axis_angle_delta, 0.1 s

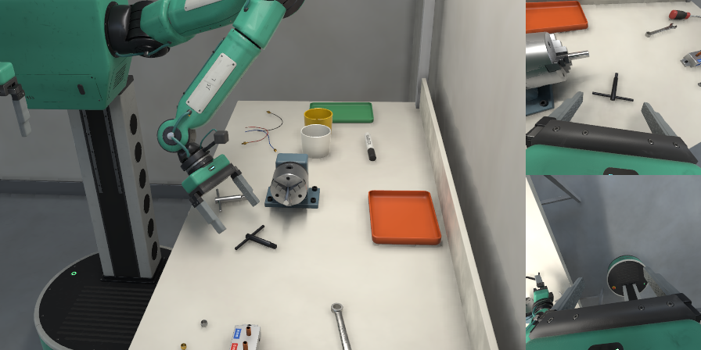R 569 101 303, 0 0 -100, 0 -100 0, 110. L 449 517 55, 31 63 -71, 89 -45 0, 110. Camera 1511 750 756, -86 -14 -49, -13 99 -5

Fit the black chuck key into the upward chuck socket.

right position: 0.0 0.0 0.0; rotation: 0.90 -0.42 -0.12 0.1
left position: 0.1 0.1 -0.2; rotation: 0.28 -0.46 -0.85 1.2
